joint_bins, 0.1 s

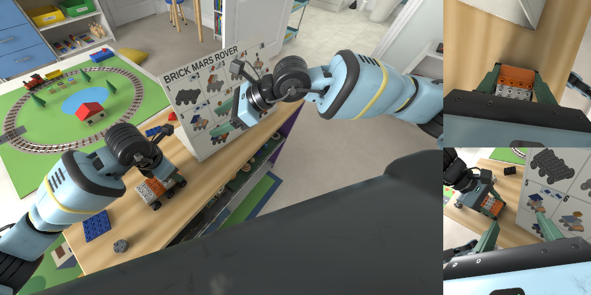R joints 98 55 -78 118 -96 45 -6, 502 -112 188, 30 67 -68, 91 -41 -1, 73. L joints 71 23 -58 106 -130 92 3, 470 48 46, 13 -24 -96, -88 -48 0, 63. Torso joints 410. Base. Camera 178 -22 545, 55 -17 -82, -30 -95 0

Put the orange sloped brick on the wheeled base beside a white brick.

128 128 128 128 128 128 128 170 128 128 128 128 128 128 128 123 128 128 128 128
